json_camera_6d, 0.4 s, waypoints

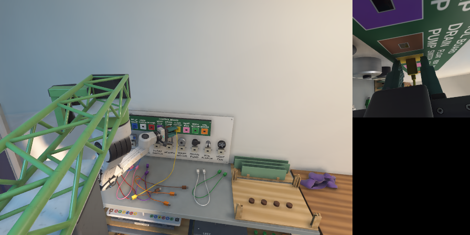R -8 87 1435, 82 -24 52, 0 -91 -42, 30. Base. Camera 930, 0 -91 -42
{"arm": {"position": [-0.008, 0.087, 1.435], "rotation": [-0.569, -0.342, 0.748, -0.003, -0.909, -0.417], "gripper": 0.030}, "base": [0.000, 0.000, 0.000]}

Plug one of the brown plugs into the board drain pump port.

{"arm": {"position": [-0.050, 0.122, 1.286], "rotation": [-0.494, -0.574, 0.654, 0.215, -0.809, -0.547], "gripper": 0.030}, "base": [0.000, 0.000, 0.000]}
